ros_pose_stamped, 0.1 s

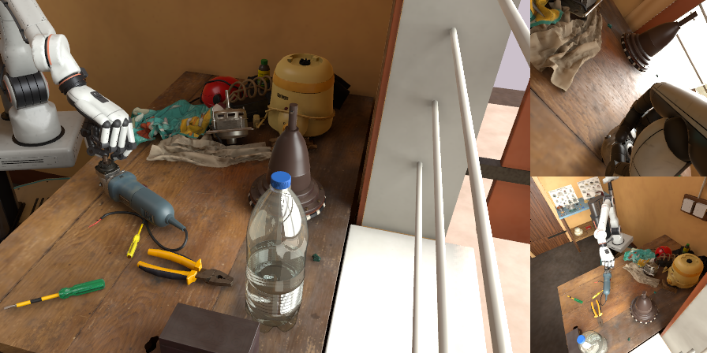R 373 -488 827, -11 -27 -96, 94 -33 -1, 0, tips 25 54 154, 26 80 156, 10 61 92, -14 58 82, -31 59 74. Base. Camera 589 -1586 1511, 14 81 -56, 99 -15 3
pose: {position: {x: 0.3731, y: -0.4876, z: 0.8267}, orientation: {x: 0.805, y: 0.574, z: -0.125, w: 0.082}}
gripper: {position: 0.0000}
thumb: {thumb_x: 0.0246, thumb_y: 0.0543, thumb_z: 0.1545}
index: {index_x: 0.0263, index_y: 0.0795, index_z: 0.1564}
middle: {middle_x: 0.0096, middle_y: 0.0609, middle_z: 0.0920}
ring: {ring_x: -0.0138, ring_y: 0.0583, ring_z: 0.0819}
little: {little_x: -0.0312, little_y: 0.0589, little_z: 0.0744}
base: {forward: 0.0000, left: 0.0000, turn_left: 0.000}

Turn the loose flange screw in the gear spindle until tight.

pose: {position: {x: 0.3739, y: -0.4877, z: 0.8256}, orientation: {x: 0.738, y: 0.660, z: -0.111, w: 0.092}}
thumb: {thumb_x: 0.0247, thumb_y: 0.0541, thumb_z: 0.1545}
index: {index_x: 0.0264, index_y: 0.0796, index_z: 0.1566}
middle: {middle_x: 0.0091, middle_y: 0.0609, middle_z: 0.1009}
ring: {ring_x: -0.0138, ring_y: 0.0562, ring_z: 0.0882}
little: {little_x: -0.0302, little_y: 0.0571, little_z: 0.0777}
base: {forward: 0.0001, left: -0.0001, turn_left: 0.000}
